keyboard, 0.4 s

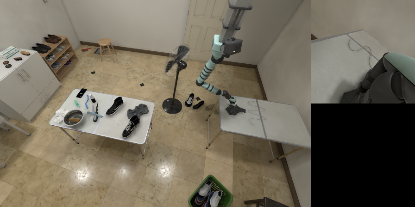R 998 1493 1141, 22 98 -2, 97 -22 -11, 0, tips 14 40 125, 21 50 126, 5 50 125, -11 40 66, -27 38 59. Base. Camera 1563, 1 80 60, 100 -1 0

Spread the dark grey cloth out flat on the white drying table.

> d6 f7 s4 i1 e14 j3 z31 thumb 0 -19 0 index 1 14 -2 middle 0 18 0 little 0 0 1
